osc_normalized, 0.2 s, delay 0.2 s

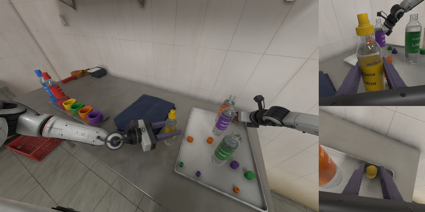R 693 -325 26, 65 4 -76, 6 -100 0, 39. L 475 23 109, 57 -81 -17, -82 -57 0, 50. Base. Head 14 40. Camera 152 20 505, 74 18 -64, 24 -97 0

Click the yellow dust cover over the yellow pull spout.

[0.000, 0.000, 0.000, 0.000, 0.000, 0.000, 0.76, 0.000, 0.000, 0.000, 0.000, 0.000, 0.000, 0.28, 0.000, 0.000, 0.000, 0.000, 0.000]
